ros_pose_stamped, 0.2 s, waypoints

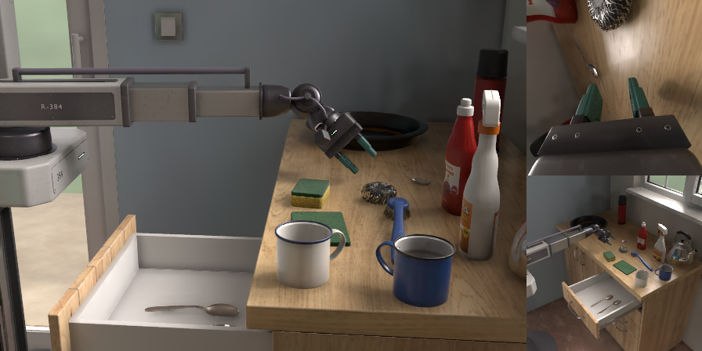R 822 -2 963, 69 -26 -67, -70 -3 -71, 43. Base. Camera 662 -1426 1382, -4 95 -31, 100 4 0
pose: {position: {x: 0.8215, y: -0.0016, z: 0.9627}, orientation: {x: -0.619, y: 0.673, z: -0.360, w: 0.184}}
gripper: {position: 0.0430}
base: {forward: 0.0000, left: 0.0000, turn_left: 0.000}

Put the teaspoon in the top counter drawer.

pose: {position: {x: 0.9188, y: -0.0116, z: 0.9601}, orientation: {x: -0.827, y: 0.395, z: -0.397, w: -0.055}}
base: {forward: 0.0000, left: -0.0007, turn_left: 0.000}
